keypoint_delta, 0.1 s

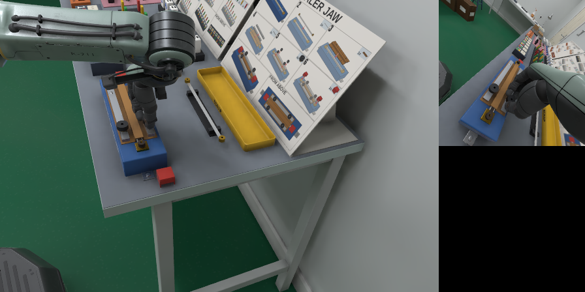R -120 483 599, 1 100 0, -41 0 91, 14, tips 19 41 148, 30 72 149, 8 75 150, -14 52 67. Base. Camera 1361, 5 68 73, 100 -7 0

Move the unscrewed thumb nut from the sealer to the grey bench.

R504500501497500516497500483t501525491i499489497m499484493r500499500 B500500500
